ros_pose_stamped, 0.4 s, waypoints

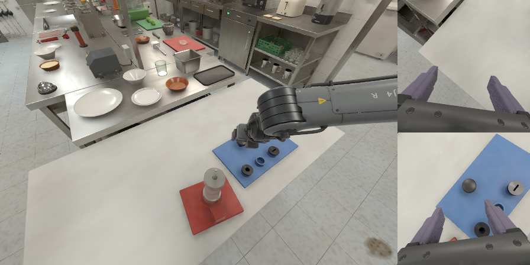R 478 -344 165, 43 -27 -87, -54 -84 0, 76. L 487 413 318, 44 -32 -84, -77 -62 -16, 94. Base. Camera 230 -33 617, 59 -28 -76, -43 -91 0
right_pose: {position: {x: 0.4781, y: -0.3443, z: 0.1649}, orientation: {x: 0.927, y: -0.270, z: 0.250, w: 0.070}}
right_gripper: {position: 0.0762}
left_pose: {position: {x: 0.4873, y: 0.4131, z: 0.3182}, orientation: {x: 0.855, y: -0.434, z: 0.280, w: 0.046}}
left_gripper: {position: 0.0940}
base: {forward: 0.0000, left: 0.0000, turn_left: 0.000}

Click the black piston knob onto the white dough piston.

right_pose: {position: {x: 0.5255, y: -0.4008, z: 0.0820}, orientation: {x: 0.920, y: -0.140, z: 0.361, w: 0.055}}
left_pose: {position: {x: 0.4872, y: 0.4131, z: 0.3179}, orientation: {x: 0.855, y: -0.434, z: 0.279, w: 0.045}}
